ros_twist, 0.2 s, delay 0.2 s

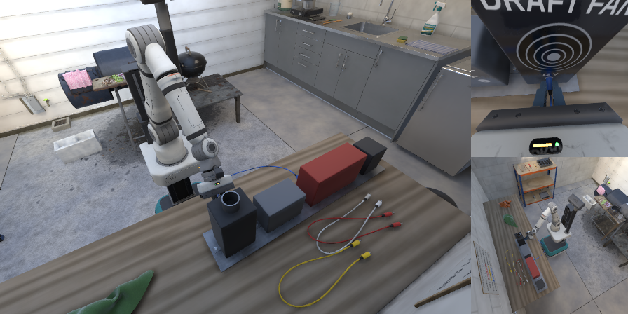R 569 41 962, 67 -11 -73, -1 -99 14, 11. Base. Camera 940 -99 1596, -64 34 -69, 50 86 -4

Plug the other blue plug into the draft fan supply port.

twist: {linear: {x: 0.001, y: -0.004, z: 0.000}, angular: {x: 0.00, y: 0.00, z: 0.00}}
gripper: {position: 0.032}
cmd_vel: {linear: {x: 0.000, y: 0.000}, angular: {z: 0.00}}
